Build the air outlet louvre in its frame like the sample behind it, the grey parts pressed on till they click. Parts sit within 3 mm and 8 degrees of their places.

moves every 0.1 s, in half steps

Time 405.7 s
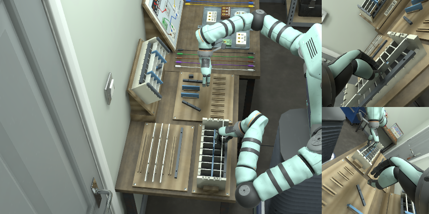C550 R532837567500600500487500401014t512526604i518553606m503553605e593805628 L544862505486599499597514479000t514468604i517454605m503455606e558834428

Lt500502499i500498499m499498499
Lt500505500i500494500m500493500
Lt499506500i500492500m500492499
Lt499504501i500495501
Lm500497500
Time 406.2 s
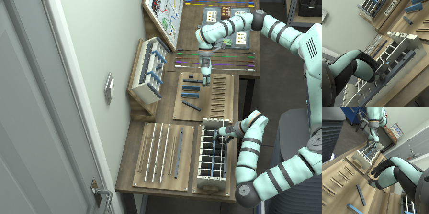C550 R532837567500600500487500401014t512526604i518553606m503553605e593805628 L544862505486599499597514479013t513473604i517447605m503448605e558834428

L503496499
L503488499
L500478500
L494468499501500498500
L480462499
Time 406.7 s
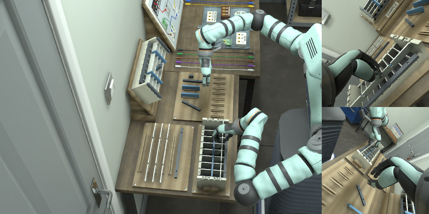C550 R532837567500600500487500401014t512526604i518553606m503553605e593805628 L542857505487599499597513479014t513474604i517448605m503447605e557832428

L450468501499498497500
L422478503500496496500
L411486503503496495500
L406494503503496495500
L407498501502496496500
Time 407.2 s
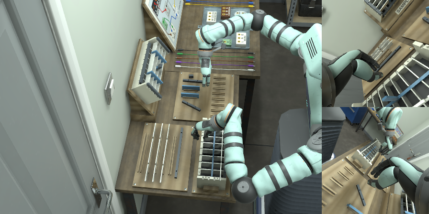C550 R531837567500600500487500401014t512526604i518553606m503553605e593805628 L520854506492600499598508483013t513474604i517448605m503447605e555827429

L409500502504496497500
L413514502504496497500
L422532503501496498500
L448558500
L478578500502498501500
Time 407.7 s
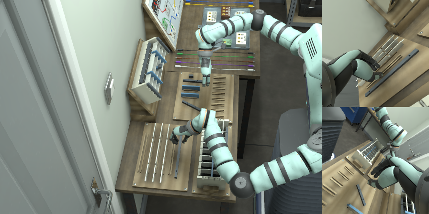C550 R531837567500600500487500401014t512526604i518553606m503553605e593805628 L500864507495600500599505486013t513474604i517448605m503447605e554830435

L494570499
L501548498
L504524500
L503506499
hold
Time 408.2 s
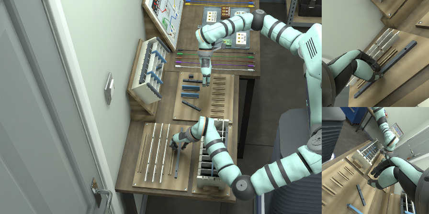C550 R532837567500600500487500401014t512526604i518553606m503553605e593805628 L500873508495600501599505486013t513474604i517448605m503447605e557835436

hold
Lm500501500
hold
L503498499
L503506499
L501514498501502503500
L501514498
L501512498
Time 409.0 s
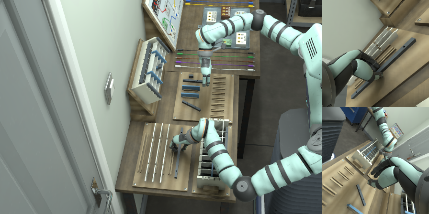C550 R532837567500600500487500401014t512526604i518553606m503553605e593805628 L499876508494600501599506486013t513474604i517448605m503448605e557837435

hold
L503500499
hold
hold
Lt501495500i501505500m500504500
Lt501494500
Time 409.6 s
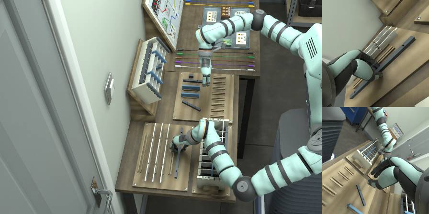C550 R532837567500600500487500401014t512526604i518553606m503553605e593805628 L500877508494600501599506486010t513472604i518449606m503449605e558837435

Lt501494500i500504500
Lm501503500
Li499503499m501504499
Li499505498m501505498
Li500506498m501506498
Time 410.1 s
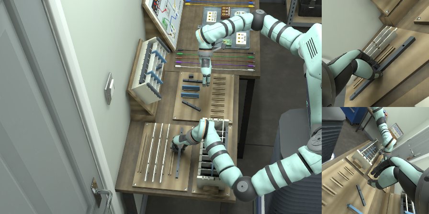C550 R532837567500600500487500401014t512526604i518553606m503553605e593805628 L500877508494600501599506486006t513471605i517451606m504452606e558837435

Li500506497m500506497
Li501506497
Li500506498m499504497
Li500505499m499503498
Lm499501498
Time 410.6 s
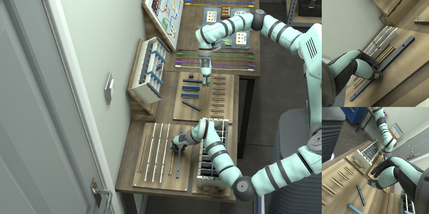C550 R532837567500600500487500401014t512526604i518553606m503553605e593805628 L499877508494600501599506486006t513472605i518453605m503453604e558837435

L503496499i499503500m499500499
L503474499m500499500
L505448498
L524426492i500499499m502500502e489468487
L549420487i500498499m503501503
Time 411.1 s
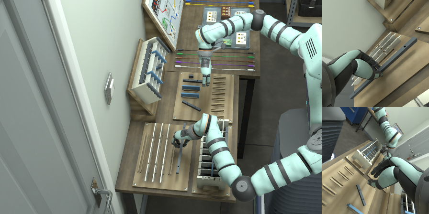C550 R531837567500600500487500401014t512526604i518553606m503553605e593805628 L503865507494600501599506486007t513471605i518452606m503451606e556833434

L577444481498500499500i500497499m503502502
L593476476i500500498m502503500
L582500477i500503498m500504497
L560512484i500505499m498505495
L533510492499498497500
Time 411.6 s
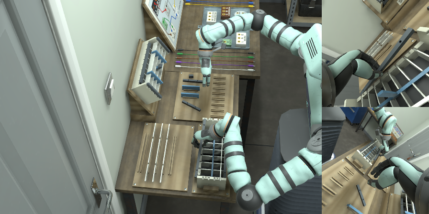C550 R532837567500600500487500401014t512526604i518553606m503553605e593805628 L522862502494600501599506486007t513471605i518452604m505452606e559833425

hold
Li500501502m498500500
Li500502501
L503494499m498500501
L503482499m500502501
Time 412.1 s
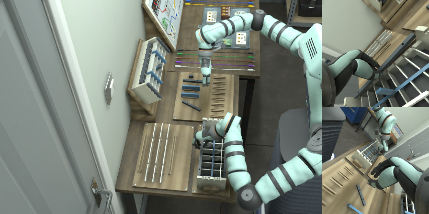C550 R532837567500600500487500401014t512526604i518553606m503553605e593805628 L523862502495600500599505486007t513471605i518452606m502451606e559834425

L501474498499500497500i499503499m501503500
L500482500494498495500i499503498m503504499
L499494502490496493500
L498500504489496490500
L499506502488496489500
